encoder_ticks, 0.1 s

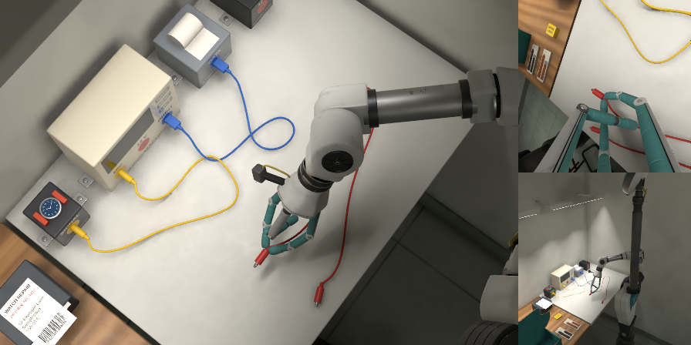R joints 112 80 -117 118 -69 60 -52, 426 -202 913, 7 49 -87, -14 -85 -50, 33, tips 0 54 154, 6 2 202, -8 3 202. Torso joints 304. Base. Camera 289 23 2263, 16 -23 -96, -82 -57 0
3318,2959,715,3386,1269,2728,1458,33,0,54,154,6,2,202,-8,3,202,304,0,0,2048

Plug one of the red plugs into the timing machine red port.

3323,2949,720,3387,1201,2677,1640,34,0,53,155,-10,-1,197,7,0,198,304,0,0,2048
